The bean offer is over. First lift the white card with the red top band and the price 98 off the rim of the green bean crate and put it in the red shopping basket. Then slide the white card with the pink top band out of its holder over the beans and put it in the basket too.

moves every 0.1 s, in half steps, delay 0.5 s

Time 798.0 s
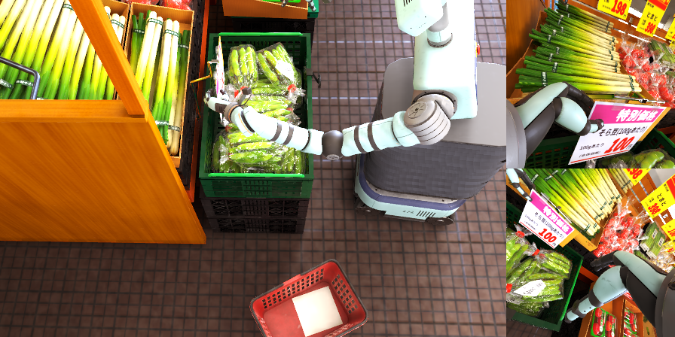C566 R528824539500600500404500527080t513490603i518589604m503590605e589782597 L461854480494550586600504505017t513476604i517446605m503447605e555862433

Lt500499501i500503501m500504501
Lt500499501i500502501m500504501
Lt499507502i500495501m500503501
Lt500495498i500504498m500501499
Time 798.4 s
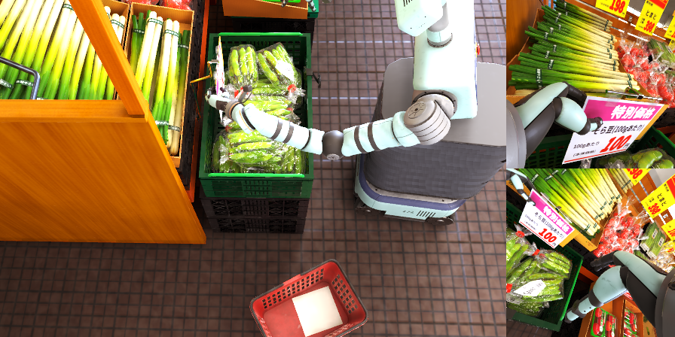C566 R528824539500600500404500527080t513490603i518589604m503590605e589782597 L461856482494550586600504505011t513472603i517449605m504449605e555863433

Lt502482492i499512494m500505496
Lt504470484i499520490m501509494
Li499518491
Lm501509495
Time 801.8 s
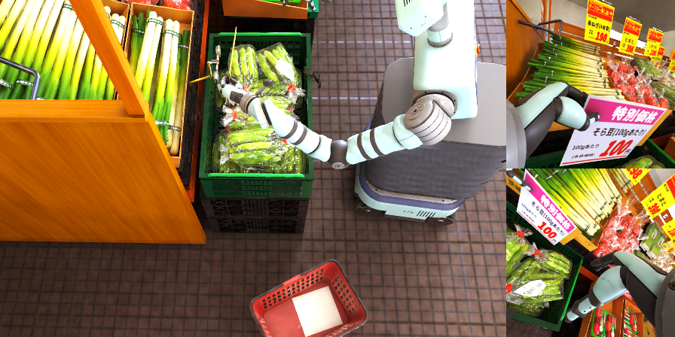C566 R528824539500600500404500527080t513490603i518589604m503590605e589782597 L472836481486548587597524503000t514464602i519454604m505453604e557866427

hold
Li500520489
L500498498
hold
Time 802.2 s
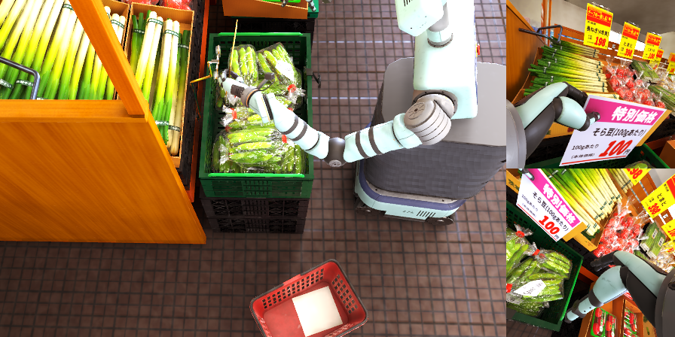C566 R528824539500600500404500527080t513490603i518589604m503590605e589782597 L473831481486548587597524503000t514464602i518454604m504453604e556865428

L502498500
hold
hold
hold
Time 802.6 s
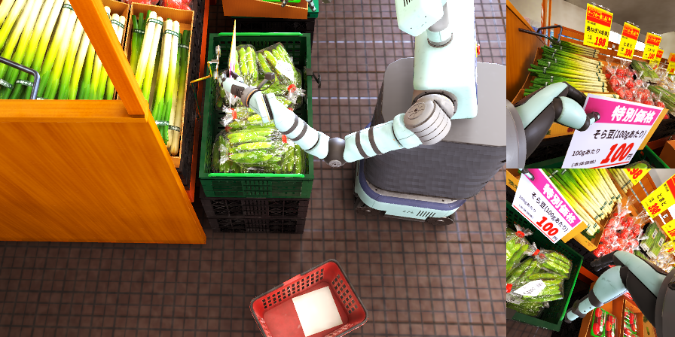C566 R528824539500600500404500527080t513490603i518589604m503590605e589782597 L473831481486548587597524503000t514464602i517454604m504454604e556865428

L509488474498494498500
L517478446494490498500
L524470423492486498500
L528466409492482496500
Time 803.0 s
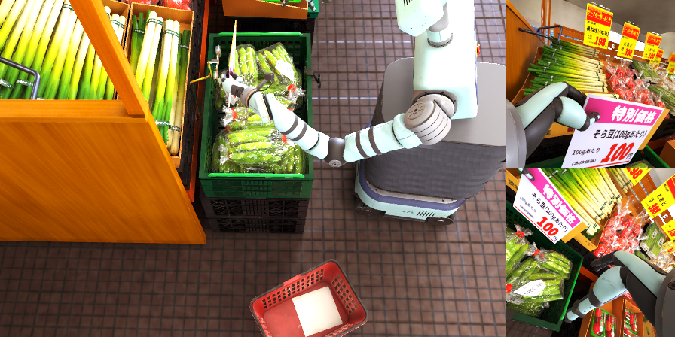C566 R528824539500600500404500527080t513490603i518589604m503590605e589782597 L473832481486548587597524503000t514464602i517454604m504454604e556865428

L530466405492482496500
L532470403490482494500e503492448
L532472403490482494500e503490448
L531476401490482494500t502477487m500508496e507488442
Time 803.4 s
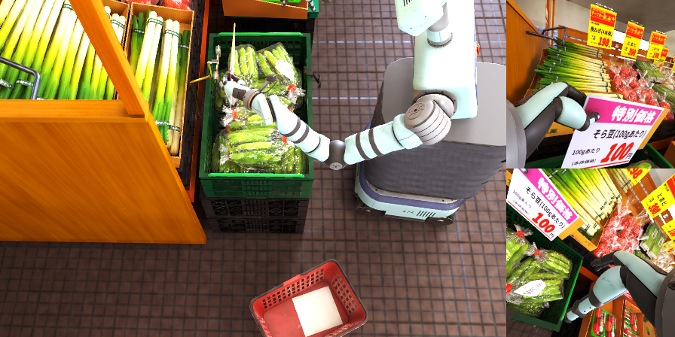C566 R528824539500600500404500527080t513490603i518589604m503590605e589782597 L475829473482550584597523507000t514464602i517454604m504454604e557865422

L533480401490482494500e512488440
L533484401490480494500e516488440
L535490401490480494500e520490439
L535494401490482494500e527490441
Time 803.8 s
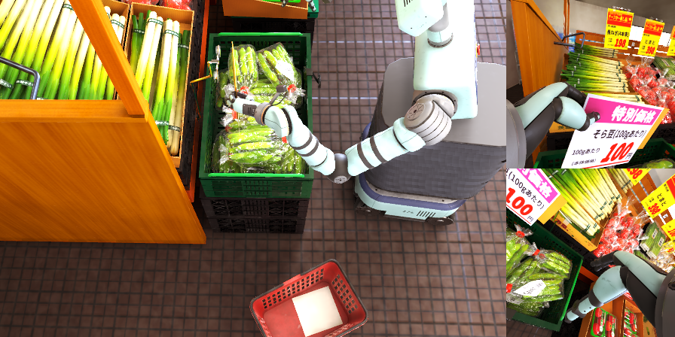C566 R528824539500600500404500527080t513490603i518589604m503590605e589782598 L481823452472557577596521520000t514464602i517454604m504454604e558864409

L535500401490482492500e531492445
L538506403490480492500e537498451
L538514407490480494500e541506457
L538522409490480492500e545510463
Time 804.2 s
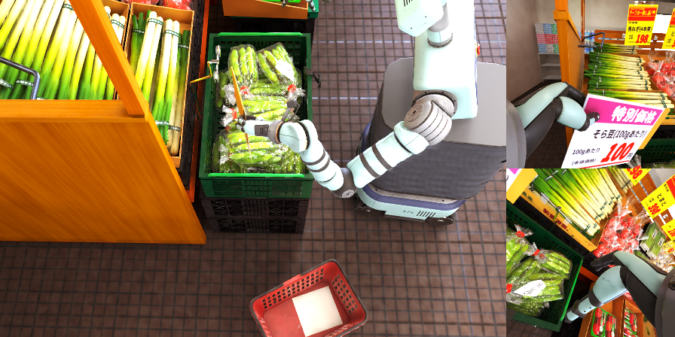C566 R528824539500600500404500527080t513490603i518589604m503590605e589782597 L488820430463564568593519533000t513464602i517454604m503454604e562861395

L540532411490480492500e547516471
L540538413492482492500e550524481
L540546419492482492500e550530491
L540552423490480492500i499521488e550532501
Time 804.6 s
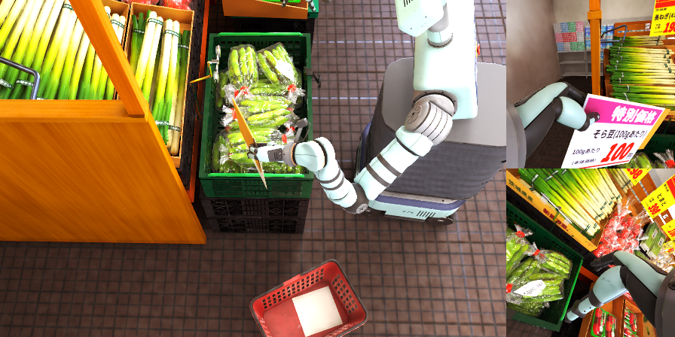C566 R528824539500600500404500527080t513490603i518589604m503590605e589782597 L494821410458569559589517543000t513464602i517454604m503454604e568860386

L540560429490480492500e550538509
L538566433492482492500t502478488e550540515
L538572437492482492500e551540521
L538576441490480490500e551540527
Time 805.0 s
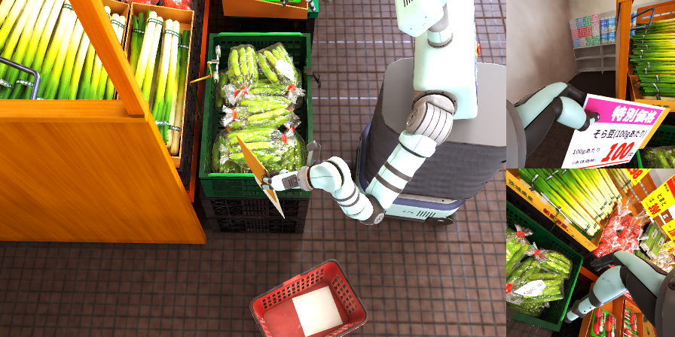C566 R528824539500600500404500527080t513490603i518589604m503590605e589782597 L503830387454576546581516556000t513464602i517454604m503454604e582866378

L537580447490480490500e549538531
L535580451492482492500e549534535
L535582453492482492500
L535584457492482492500
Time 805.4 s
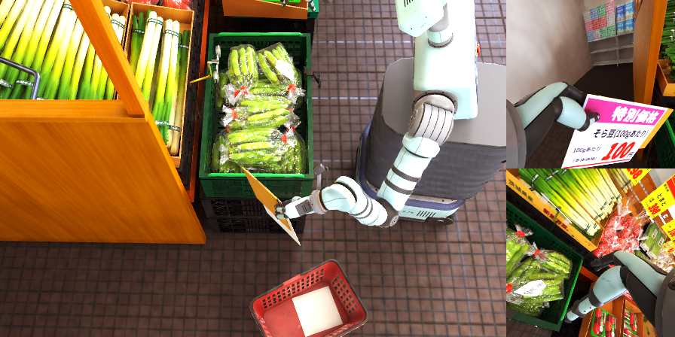C566 R528824539500600500404500527080t513490603i518589604m503590605e589782597 L512844371452581534574516566000t513464602i518454604m503454604e594874381

L533588461492482492500
L533588463492482492500
L531588465492482492500
L531590467492482492500
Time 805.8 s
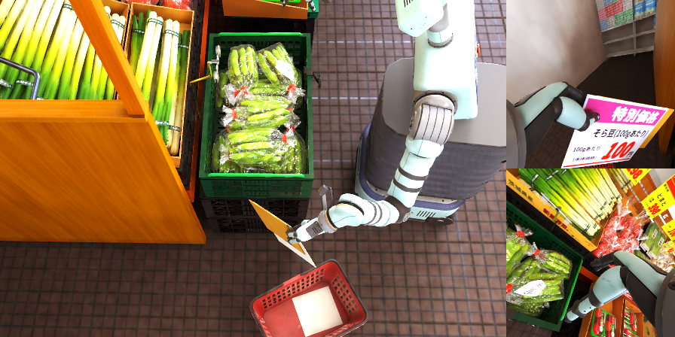C566 R528824539500600500404500527080t513490603i518589604m503590605e589782597 L520863358453586522564516575000t513464602i518454604m503454604e605882388

L529590471494482492500
L529592471494482492500
L529592473492484494500
L527592475494484494500e522504509
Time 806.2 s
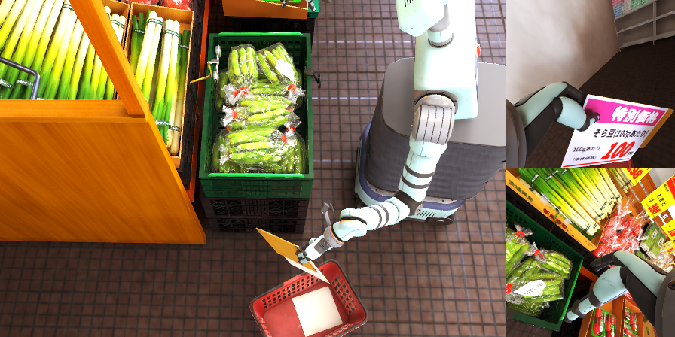C566 R528824539500600500404500527080t513490603i518589604m503590605e589782597 L527883349456589510555517582000t513464602i518454604m503454604e616886395

L527594475494484492500e514502504
L525594477494484492500e496504514
L523594479494484494500e485506520
L523594479494486494500e475506521
